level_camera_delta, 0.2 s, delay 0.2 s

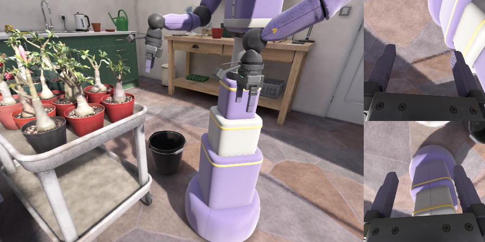R -134 177 840, -20 98 1, 5 0 100, 68. L 196 220 560, 0 100 0, -15 0 99, 68. Camera 1061, 1 45 89, 100 -2 0

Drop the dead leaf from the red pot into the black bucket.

R500500500500501500500 L500539500
